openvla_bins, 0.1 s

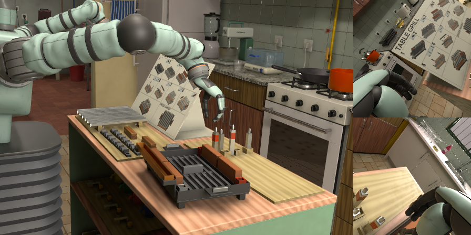R 103 -4 1217, -5 96 27, 69 23 -69, 23, tips 12 21 105, 18 57 105, 3 58 105. L -264 -276 1789, -4 96 26, -100 -4 -3, 40, tips 13 -13 104, 18 -65 105, 3 -66 105. Base. Camera 1340, 4 -96 -27

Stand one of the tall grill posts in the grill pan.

132 133 134 128 135 130 74 128 128 128 128 128 128 128 128 128 128 128 128 128 128 128 126 128 128 128 128 128 128 128 128 128 128 128 128
